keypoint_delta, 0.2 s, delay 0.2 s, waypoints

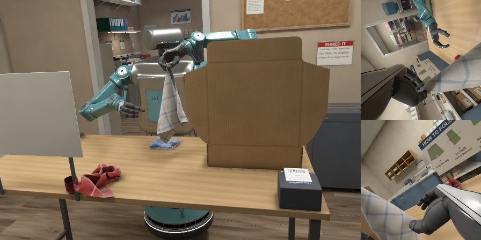R -213 327 1365, 90 18 -39, -40 0 -92, 40, tips 15 19 124, 21 74 125, 4 74 125. L -62 125 1291, -18 42 -89, 98 1 -19, 0, tips 14 -43 122, 21 -54 124, 4 -54 124. Base. Camera 536, -2 27 96, 100 7 0

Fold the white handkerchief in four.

R500499500498501495501500503t500500500i500500500m500500500 L500499500500501501500501501t502496499i499504499m500499499 B499500500
